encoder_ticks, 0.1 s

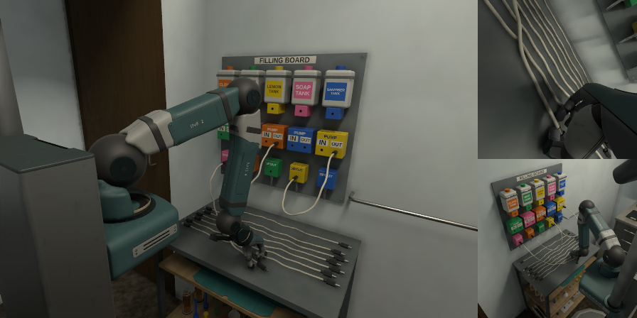R joints 23 61 131 -52 -26, 428 -158 -3, -1 -28 -96, 100 -5 0, 6, tips 17 32 106, 18 61 107, 7 44 74. Torso joints 803. Base. Camera -251 -489 591, 82 50 -28, 53 -85 3
2310,2746,3534,1459,1753,6,17,32,106,18,61,107,7,44,74,803,0,0,2048

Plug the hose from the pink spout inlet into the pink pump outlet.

2310,2747,3533,1460,1753,0,17,37,106,18,58,108,7,44,74,802,0,0,2048
